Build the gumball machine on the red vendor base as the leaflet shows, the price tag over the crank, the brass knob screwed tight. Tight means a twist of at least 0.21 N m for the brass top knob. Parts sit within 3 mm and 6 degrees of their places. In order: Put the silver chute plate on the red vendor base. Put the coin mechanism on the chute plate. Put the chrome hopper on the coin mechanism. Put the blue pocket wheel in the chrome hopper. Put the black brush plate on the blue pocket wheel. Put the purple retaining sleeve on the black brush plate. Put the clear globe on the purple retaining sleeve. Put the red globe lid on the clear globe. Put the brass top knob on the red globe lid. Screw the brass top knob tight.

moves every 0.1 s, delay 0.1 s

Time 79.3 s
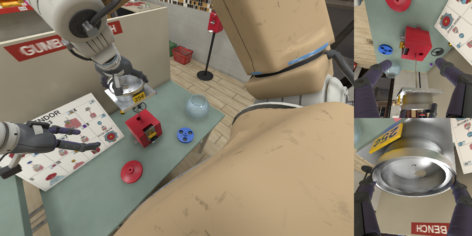C554 R455569342487585552403500476126t500429647i500571647e511487316 L431584292523587544411500546076t500547646i500455647e388522214 E456553

R502511499
R502524499
R502535498
R501546499i500458505e481525508
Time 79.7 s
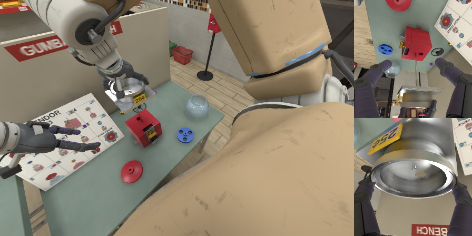C553 R454573342487584553403500476126t500428646i500571646e509489318 L431584292523587544411500546076t500547646i500455647e388522215 E456553

R500544502e482525506
R502540499e484525505
R503539497e484527505
R502538497
